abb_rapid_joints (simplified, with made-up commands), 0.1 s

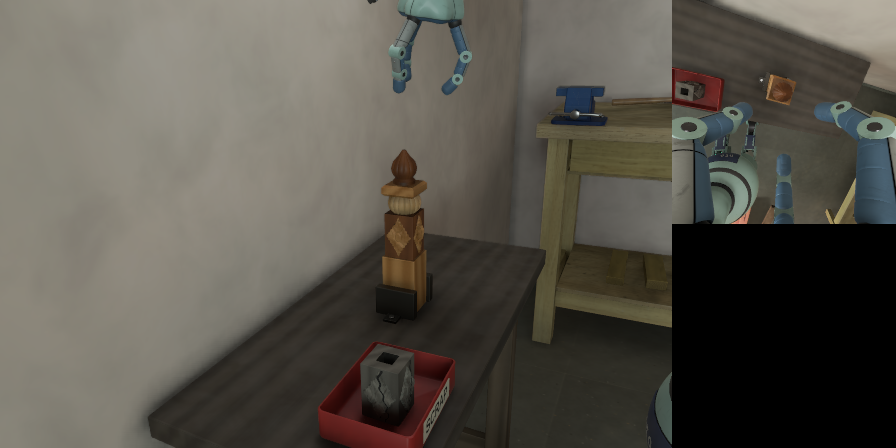R joints 35 -5 93 8 71 81, 371 -227 396, 19 -11 -98, -44 -90 1, 73, tips 0 -45 146, 38 22 146, -39 22 147. Torso joints 168. Camera 233 638 469, 29 -90 -33, -95 -29 -5
MoveAbsJ [35.1,-5.1,92.6,7.6,71.0,80.7], v10, fine, tool0;
g_MoveTo 73.3;
Set_thumb [0.0,-45.0,146.4];
Set_index [38.5,21.6,146.2];
Set_middle [-38.9,22.4,146.5];
Set_torso [167.9];

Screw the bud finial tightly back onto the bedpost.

Stop;
